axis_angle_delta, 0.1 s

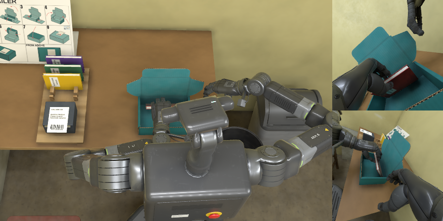R 407 -163 953, -9 18 -98, 57 82 10, 72, tips 15 3 125, 21 90 126, 4 90 126, -13 91 122, -27 91 109. L 426 36 899, 65 -4 -76, -75 7 -66, 8, tips 15 -32 124, 22 -56 126, 4 -56 126, -13 -55 122, -28 -53 109. Base. Camera -437 170 2420, 48 -8 -87, -7 -100 5

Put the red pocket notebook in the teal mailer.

right position: 0.0 0.0 0.0; thumb: 0.0 0.0 0.0; index: 0.0 0.0 0.0; middle: 0.0 0.0 0.0; ring: 0.0 0.0 0.0; little: 0.0 0.1 -0.1
left position: -0.1 0.0 -0.5; rotation: -0.19 -0.98 -0.02 0.9; gripper: 0.0; thumb: -0.1 -1.3 -0.4; index: -0.1 0.9 -0.3; middle: 0.0 0.3 -0.1; ring: 0.0 0.2 -0.1; little: 0.0 0.0 0.0
base: 0.0 0.0 0.0
